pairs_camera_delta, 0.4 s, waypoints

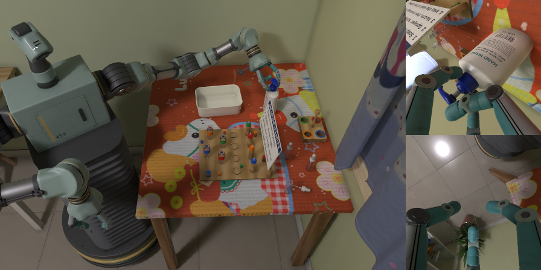R -318 252 968, 3 63 77, 85 -43 32, 45, tips 0 -31 146, 26 15 146, -26 15 146. L 294 -211 1414, 45 89 5, -31 11 94, 40, tips 0 -28 102, 24 -14 148, -24 -14 148. Base. Camera 1102, -3 -64 -77

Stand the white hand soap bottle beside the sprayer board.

R: position x=+0 y=+0 z=+0 rotation rx=+0.0 ry=+0.1 rz=-0.1 grip=+1 thumb thumb_x=+0 thumb_y=+0 thumb_z=+0 index index_x=+0 index_y=+0 index_z=+0 middle middle_x=+0 middle_y=+0 middle_z=+0 | L: position x=+0 y=+1 z=+0 rotation rx=+0.0 ry=+0.3 rz=+0.4 grip=-21 thumb thumb_x=+0 thumb_y=+0 thumb_z=+0 index index_x=-21 index_y=+11 index_z=-2 middle middle_x=+19 middle_y=+10 middle_z=-1 | base forward=+0 left=+0 turn_left=+0.0
